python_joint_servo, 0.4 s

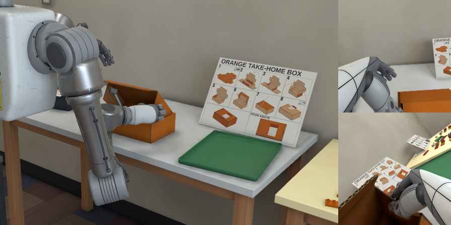R joints 6 13 -43 105 -66 -70 156, 597 -124 885, 94 27 -19, 29 -95 8, 0, tips 17 43 134, 24 58 136, 7 57 137, -11 54 130. L joints 47 55 -52 139 25 -84 110, 586 124 1013, 25 -45 -86, -94 -31 -12, 81, tips 11 -2 134, 25 -99 136, 6 -99 135, -11 -99 132. Torso joints 694. Base. Camera -714 -1077 1394, 79 54 -31, 57 -82 4
right.servo_j([0.113, 0.218, -0.752, 1.828, -1.156, -1.225, 2.727])
right.gripper.move(0.000)
right.move_thumb(0.017, 0.043, 0.134)
right.move_index(0.024, 0.058, 0.136)
right.move_middle(0.007, 0.057, 0.137)
right.move_ring(-0.011, 0.054, 0.130)
left.servo_j([0.824, 0.966, -0.908, 2.431, 0.431, -1.474, 1.915])
left.gripper.move(0.081)
left.move_thumb(0.011, -0.002, 0.134)
left.move_index(0.025, -0.099, 0.136)
left.move_middle(0.006, -0.099, 0.135)
left.move_ring(-0.011, -0.099, 0.132)
torso.move(0.694)
base.move(0.000, 0.000, 0.000)

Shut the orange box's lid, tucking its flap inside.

right.servo_j([0.112, 0.218, -0.753, 1.831, -1.149, -1.224, 2.721])
right.move_thumb(0.019, 0.067, 0.124)
right.move_index(0.022, 0.047, 0.131)
right.move_middle(0.006, 0.051, 0.133)
right.move_ring(-0.011, 0.049, 0.128)
left.servo_j([1.189, 0.702, -1.028, 2.245, 0.917, -1.680, 1.675])
left.gripper.move(0.080)
left.move_thumb(0.010, -0.002, 0.134)
